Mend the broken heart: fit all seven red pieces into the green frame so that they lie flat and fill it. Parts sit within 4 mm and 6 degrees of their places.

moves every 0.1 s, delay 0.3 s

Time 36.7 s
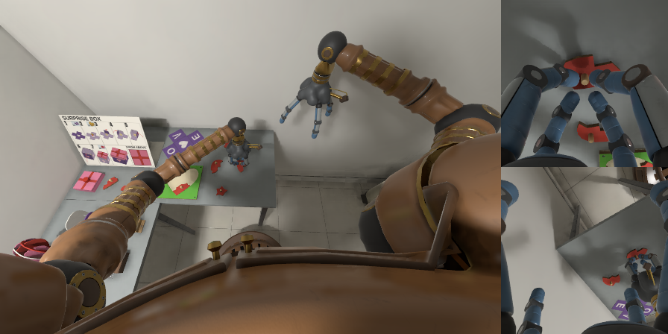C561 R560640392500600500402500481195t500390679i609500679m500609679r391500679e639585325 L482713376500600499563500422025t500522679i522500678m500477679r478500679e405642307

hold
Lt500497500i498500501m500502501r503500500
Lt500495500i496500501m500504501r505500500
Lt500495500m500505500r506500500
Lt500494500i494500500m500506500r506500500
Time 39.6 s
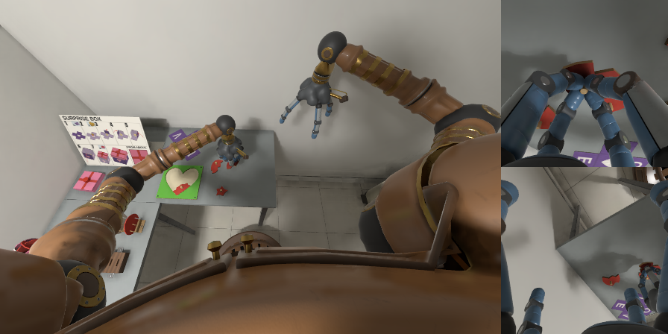C561 R560640392500600500402500481195t500390679i609500679m500609679r391500679e639585326 L468701371500600501489501401007t500513679i514500679m500486679r487500679e385631306

L469498488499547500500e471474496
L469498488499547500500e473474495
L469498488499547500500e474473495
L470498488500546500500e475472495
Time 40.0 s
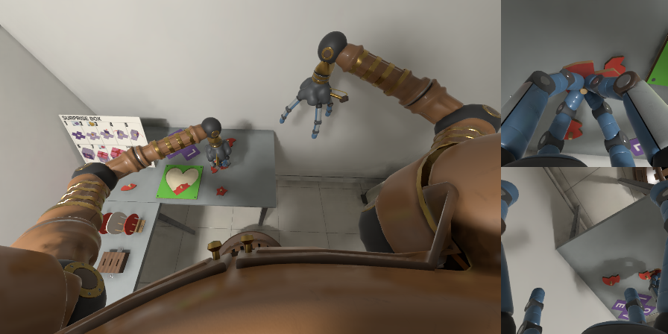C561 R560641392500600500402500481195t500390679i609500679m500609679r391500679e639585325 L455701366500600501425501434007t500513679i514500679m500486679r487500679e370620304

L469499488500546500500
L469499488499546500500
L470499488499545500500
L471500488500545500500i494499497e482471494
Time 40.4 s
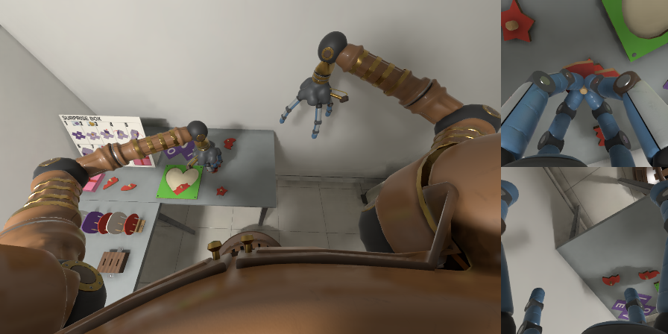C561 R560641392500600500402500481195t500390679i609500679m500609679r391500679e639585325 L441700361500600501400500500007t500513679i514500679m500486679r487500679e358608300

L471501489500545500500
L471501489500544500500
L471502489500544500500
L472504489500543500500
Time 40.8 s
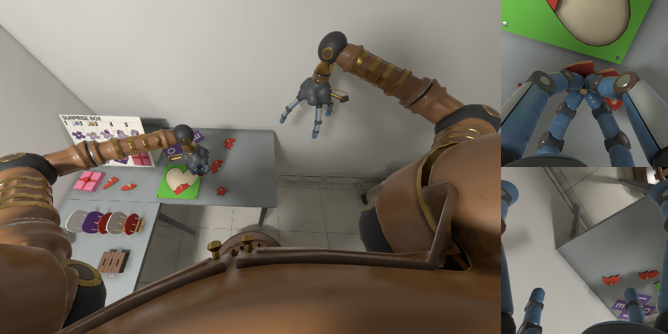C561 R560640392500600500402500481195t500390679i609500679m500609679r391500679e640585325 L428701356500600500424500565007t500513679i514500679m500486679r487500679e350595297

L476506490499539500500
L481508491499532500500e496486499
L486511494500523500500e498492500
L491515496500514500500
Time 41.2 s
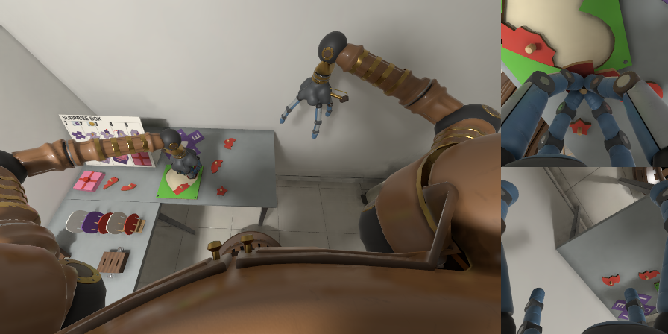C561 R560640392500600500402500481195t500390679i609500679m500609679r391500679e640585326 L417703352500600500478500598007t500513679i515500679m500486679r487500679e344586293

L496517498500507500500
L499515499
L500508498
L500502498
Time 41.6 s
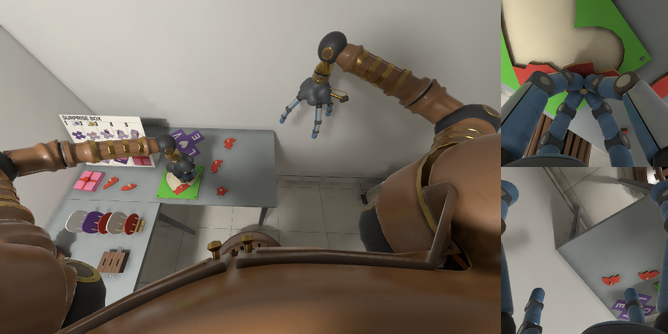C561 R560640392500600500402500481195t500390679i609500679m500609679r391500679e640585326 L413710350500600499503501600007t500513679i515500679m500486679r487500679e344586292

hold
hold
hold
hold
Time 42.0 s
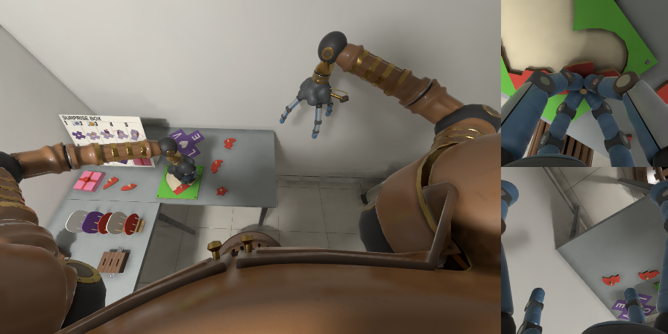C561 R560640392500600500402500481195t500390679i609500679m500609679r391500679e640585326 L413712350500600499503501600007t500513679i515500679m500486679r487500679e344587292

L500499500
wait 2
L500502499
L499504499
L499504499
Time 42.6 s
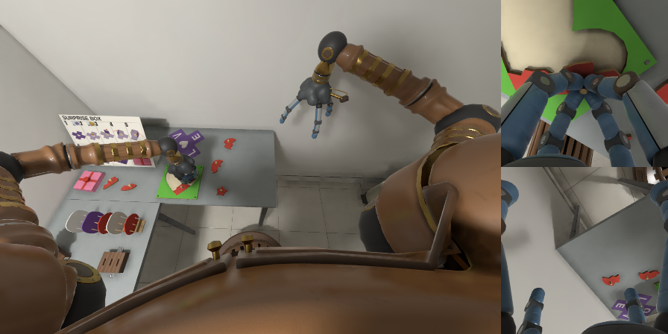C561 R560640392500600500402500481195t500390679i609500679m500609679r391500679e640585326 L413712350500600499503501600007t500513679i515500679m500486679r487500679e344587293

L499503499
L500503499
L500503499
L500502497
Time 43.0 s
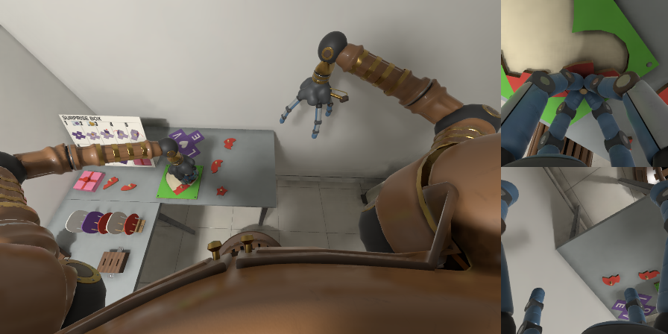C561 R560640392500600500402500481195t500390679i609500679m500609679r391500679e640585326 L412713350500600499503501600007t500513679i515500679m500486679r487500679e345588293

L500502496
L501501496501501500500
L501501496
hold
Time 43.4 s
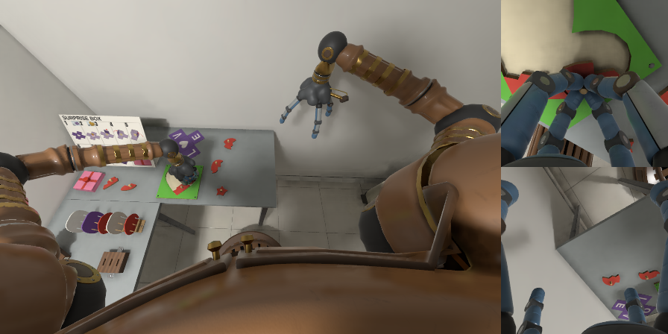C561 R560640392500600500402500481195t500390679i609500679m500609679r391500679e640585325 L413715350500600499503501600007t500513679i515500679m500486679r487500679e345589292

L500501498
hold
hold
Lt500496497i495500497m500505497r505499497
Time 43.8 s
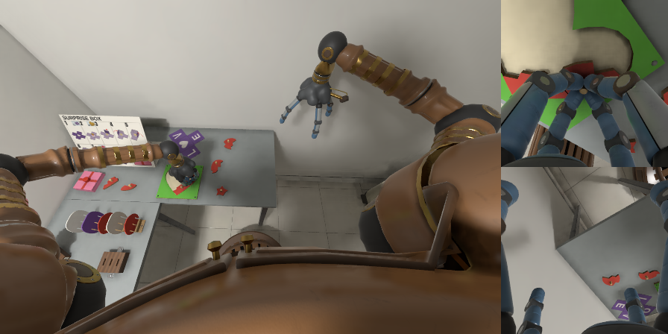C561 R560640392500600500402500481195t500390679i609500679m500609679r391500679e640585326 L413715349500600500504500600007t500513679i515500679m500486679r487500679e344590292

Lt500499499i498500499m500502499r502500499
Lt500501500i501500500m500499500r499500500
Lt500501500m500498500r499500500
Lt500502500i502500500m500498500r498500500
Lt500503500i503500500m500497500r497500500
Lt500507500i507500500m500494500r493500500
Lt500509500i509500500m500491500r491500500
Lt500509500i509500500m500491500
Lt500506501i504500501m500496501r496500501
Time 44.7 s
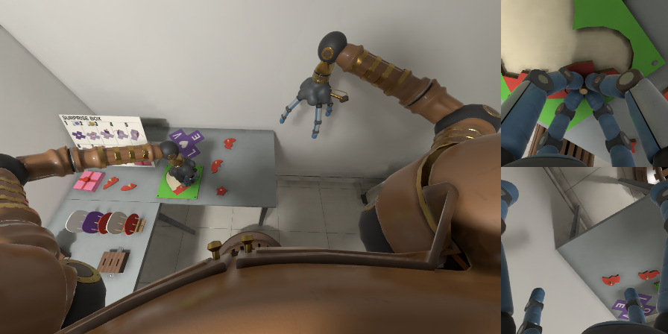C561 R560640392500600500402500481195t500390679i609500679m500609679r391500679e640585326 L413715349500600500504500600014t500517678i518500678m500483678r484500678e344590292

Lt500504501i500500501m500500501r499500501
Lt500501500i501500500m499500500
Lt500496499i495500498m500505498r505500498
Lt500493497i493500496m500507496r507500496
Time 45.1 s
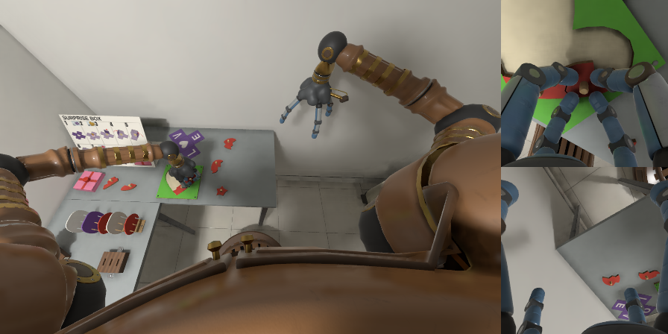C561 R560640392500600500402500481195t500390679i609500679m500609679r391500679e640585326 L413715349500600500504500600030t500526679i524500679m500477679r477500679e344590292

Lt500494498m500506497
L500497499i496500498r504500498
L500488499t500504502i505500503m500495503r495500503
L500477499500499500500t500501501i501500501m500499501r499500501
L504467502500493500500t500499500i498500500m500502500r502500500
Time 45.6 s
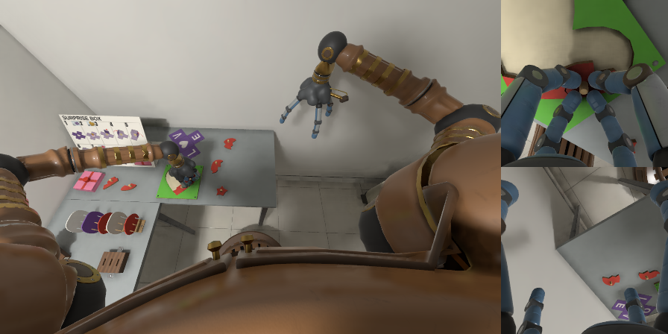C561 R560640392500600500402500481195t500390679i609500679m500609679r391500679e640585326 L413715349500600500504500600017t500519676i518500675m500482676r484500675e344590292

L511463507500485500500t500500501i502500501m500498501r497500501
L523472516499481500500t500500501i500500501m500501500r499500500e512496519
L535484524499479500500t500502501i504500502m500496502r495500502e523506531
L541493528500477500500t500501501e529515534
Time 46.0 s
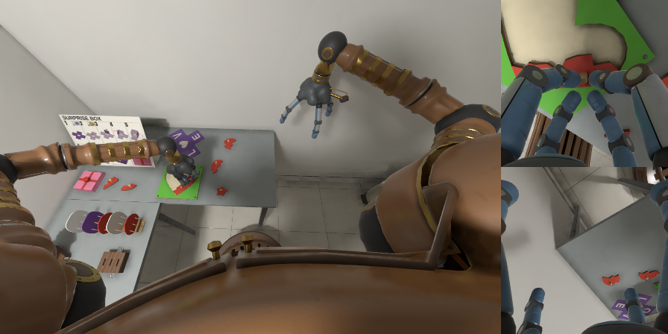C561 R560640392500600500402500481195t500390679i609500679m500609679r391500679e640585326 L414704350500600500496500600019t500520677i519500677m500482677r483500677e343584292

L542496528500477500500e531518532
L542497527500478500500e534517532
L541498526500479500500e534514530
L537500524501480500500
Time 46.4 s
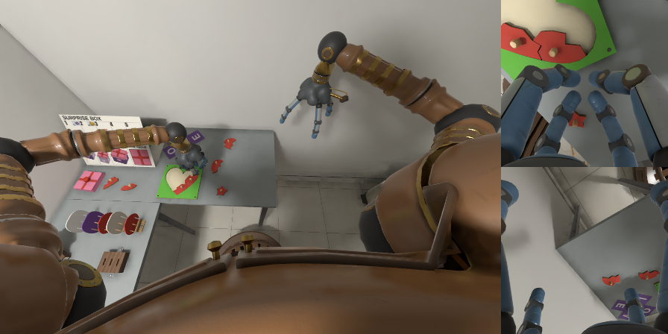C561 R560640392500600500402500481195t500390679i609500679m500609679r391500679e639585325 L432698362500600499459501591024t500522679i522500678m500479678r479500678e354588305

L532501521501483500500
L524502516501488500500
L517502512501492500500
L509501505
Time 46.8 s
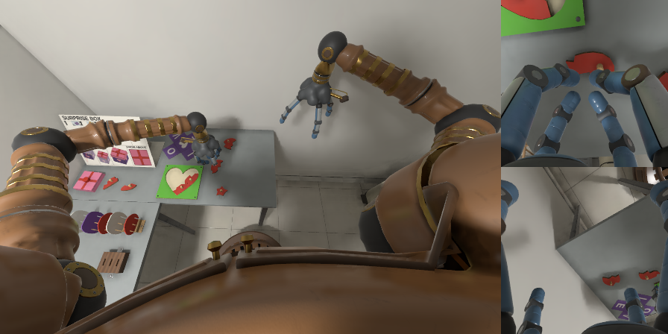C561 R560640392500600500402500481195t500390679i609500679m500609679r391500679e639585325 L447698372500600499436501577024t500522679i522500678m500478678r479500678e368594316

L502499500501499499500
L499499499
hold
L498501499
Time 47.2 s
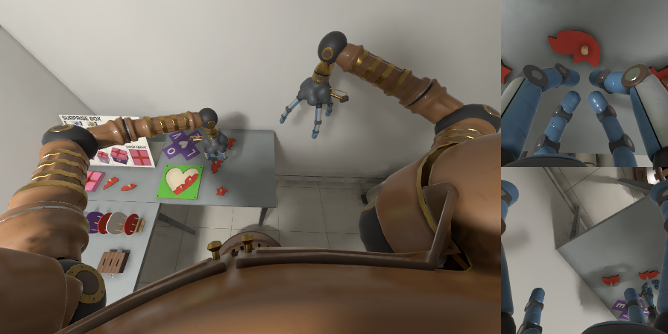C561 R560641392500600500402500481195t500390679i609500679m500609679r391500679e639585325 L453699377500600499429500570024t500522679i522500678m500478678r479500678e372596319

L490511499
L482522499e496508494
L481529498
L486530498
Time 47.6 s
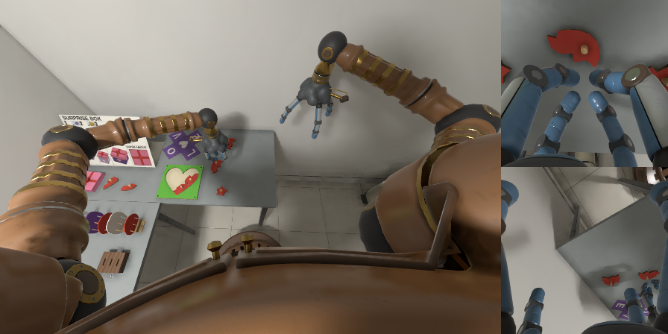C561 R560640392500600500402500481195t500390679i609500679m500609679r391500679e639585325 L453699377500600500428500570024t500522679i522500678m500478678r479500678e371597318

L493526498
L498519499
L500510499
hold
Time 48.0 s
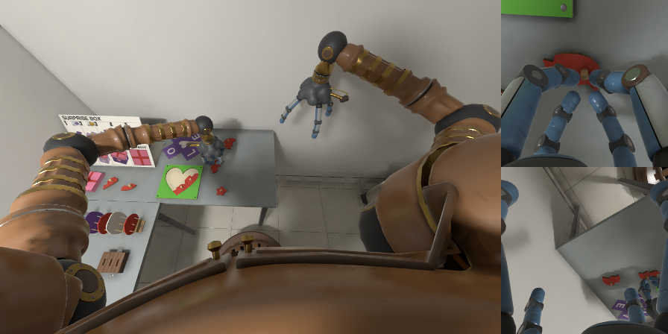C561 R560640392500600500402500481195t500390679i609500679m500609679r391500679e640585325 L446712377501600499428501570024t500522679i522500678m500478678r479500678e371603315

hold
hold
hold
L499499499
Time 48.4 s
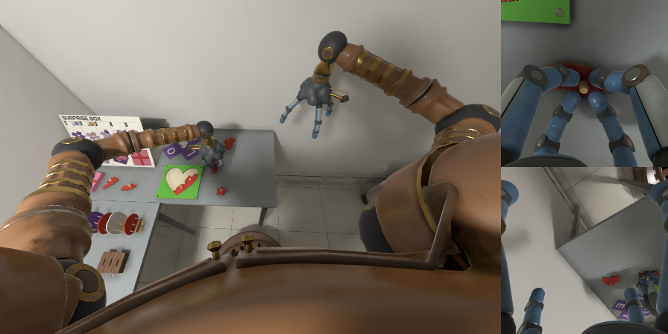C561 R560640392500600500402500481195t500390679i609500679m500609679r391500679e639585325 L446716377500600500428500570024t500522679i522500678m500478678r479500678e372605315

hold
L499499499
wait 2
L499499498t500494499i496500500m500504500r504500500
hold
L499499499t500495500i496500500m500505500r504500500
Lt500496500i495500500m500505500r505500500
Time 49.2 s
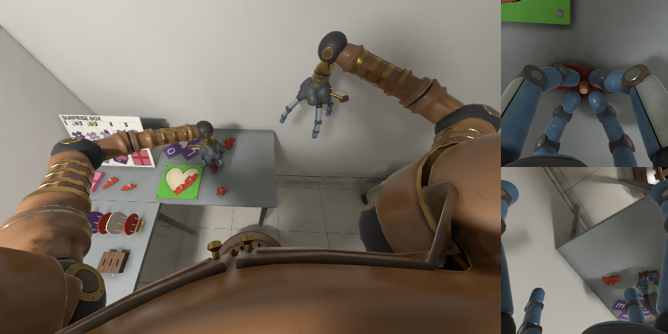C561 R560640392500600500402500481195t500390679i609500679m500609679r391500679e639585325 L446716377500600500428500570023t500521679i522500679m500478679r479500679e372605315

Lt500496500m500505500
Lt500495500i495500500m500505500r505500500
Lt500495500i495500500m500505500r505500500
Lt500501500i495500500m500500499r503500500
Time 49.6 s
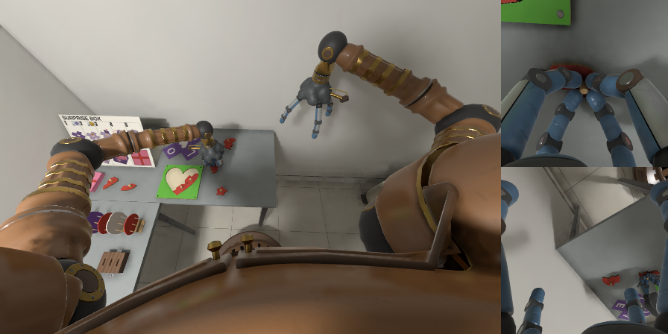C561 R560640392500600500402500481195t500390679i609500679m500609679r391500679e639585325 L446716377500600500428500570010t500514679i516500679m500484679r485500679e371605315

Lt500498499i498500499m500504498r503500499
Lt500494497i494500496m500509495r507500496
Lt500493496i493500495m500510495r509500495
Lr508500495
L499496499
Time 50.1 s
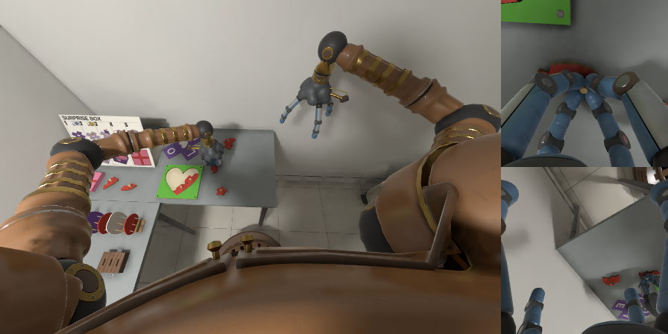C561 R560640392500600500402500481195t500390679i609500679m500609679r391500679e639585325 L446716377500600500428500570008t500513679i514500679m500485679r486500680e371605315

L499489499t500494497
L499479499
L500469498e495482504
L500472499
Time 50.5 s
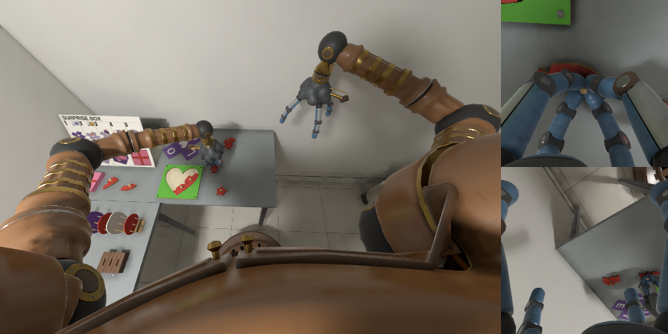C561 R560640392500600500402500481195t500390679i609500679m500609679r391500679e639585325 L446714377500600500428500570007t500513679i514500679m500486679r487500679e371604315

L499486499
hold
hold
L500499499
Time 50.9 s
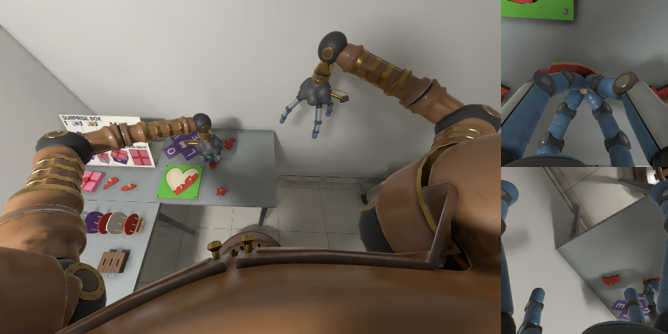C561 R560640392500600500402500481195t500390679i609500679m500609679r391500679e639585325 L446704377500600500428500570007t500513679i514500679m500486679r487500679e368598315

hold
hold
L500499499
hold
hold
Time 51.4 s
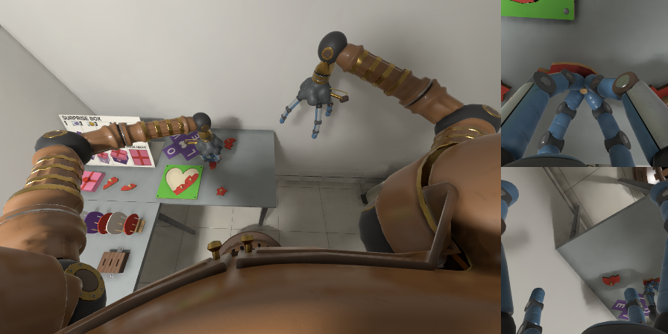C561 R560640392500600500402500481195t500390679i609500679m500609679r391500679e639585325 L446704377500600500428500570007t500513679i514500679m500486679r487500679e368598315

L485497493500508500500
L470494487500518500500
L457493482500524500500e471483480
L450495479500527500500e468480476
L448497479500529500500e469482473
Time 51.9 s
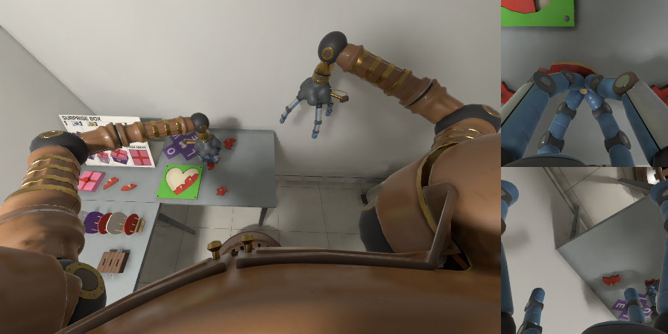C561 R560641392500600500402500481195t500390679i609500679m500609679r391500679e639585325 L440703374500600500438500579007t500513679i514500679m500486679r487500679e363595312

L451501480499528500500e474484475
L461510484499523500500
L474519489500517500500
L487521494500509500500
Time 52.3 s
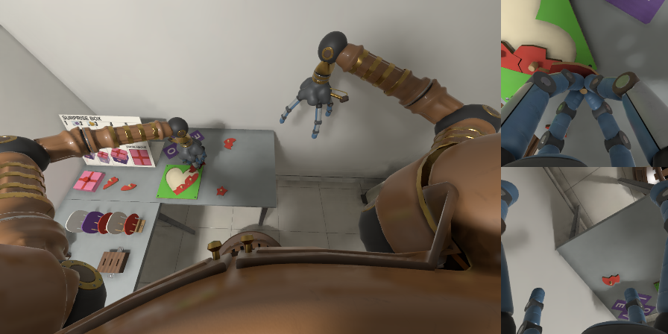C561 R561640392500600500402500481195t500390679i609500679m500609679r391500679e640585325 L418702366500600500477500597007t500513679i514500679m500486679r487500679e350587300

L496518498
L500510499
hold
hold
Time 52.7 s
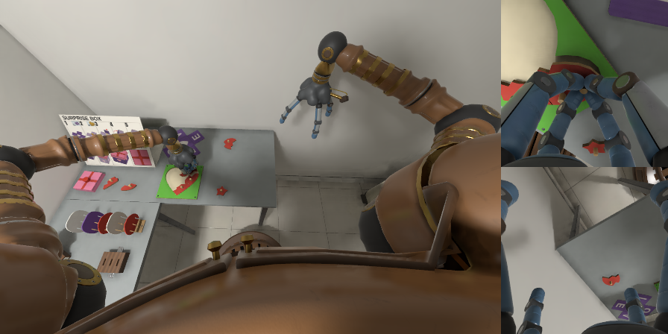C561 R560641392500600500402500481195t500390679i609500679m500609679r391500679e640585325 L411711363500600500493500600007t500513679i514500679m500486679r487500679e348590297

hold
L499502499
L498504500m499508496r508501496
L499504500
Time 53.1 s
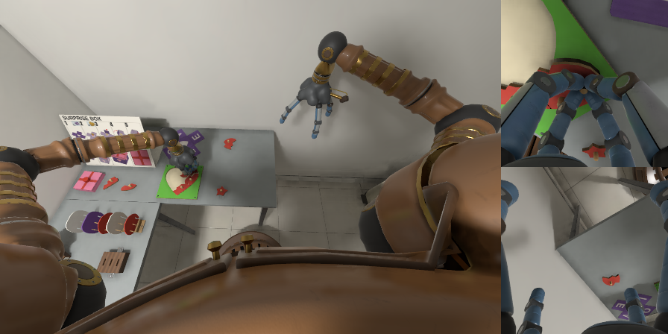C561 R560641392500600500402500481195t500390679i609500679m500609679r391500679e640585325 L411711363500600500492500600007t500513679i514500679m500486679r487500679e348590297

L500503499
hold
L499500499
hold
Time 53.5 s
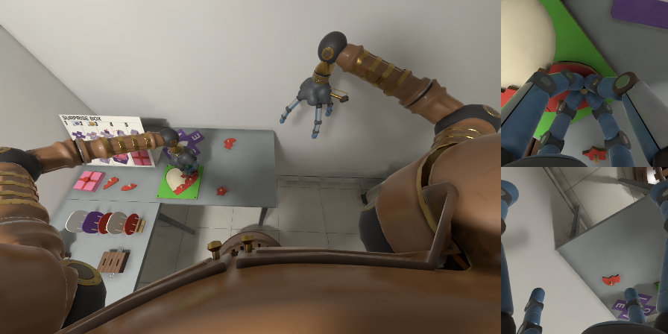C561 R560641392500600500402500481195t500390679i609500679m500609679r391500679e640585325 L411713363500600500492500600007t500513679i514500679m500486679r486500679e348592297

L499500500
hold
L501500500
L501500498
L501501497
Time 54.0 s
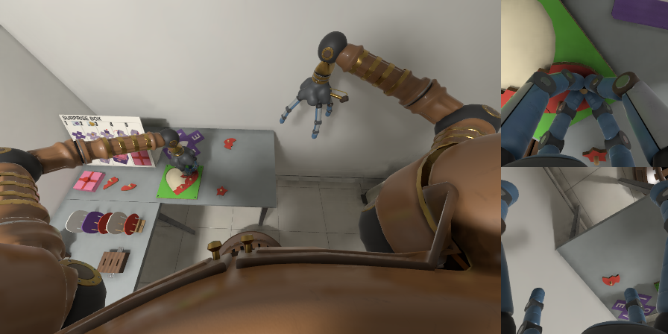C561 R560641392500600500402500481195t500390679i609500679m500609679r391500679e640585325 L411714363500600500492500600007t500513679i514500679m500486679r486500679e348592297

L499501497
hold
L499501500
L500502501500501500500
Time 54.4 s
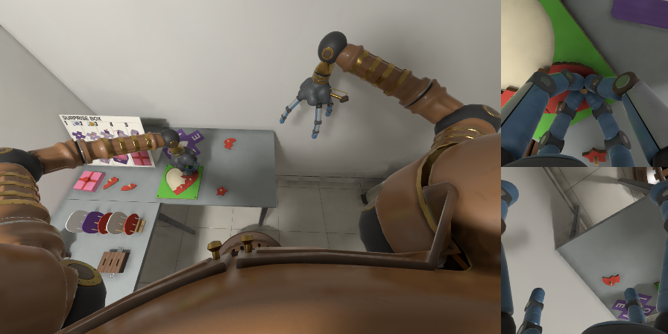C561 R560641392500600500402500481195t500390679i609500679m500609679r391500679e640585325 L411714363500600500492500600007t500513679i514500679m500486679r486500679e348592296

L501502500
L500501499
hold
hold
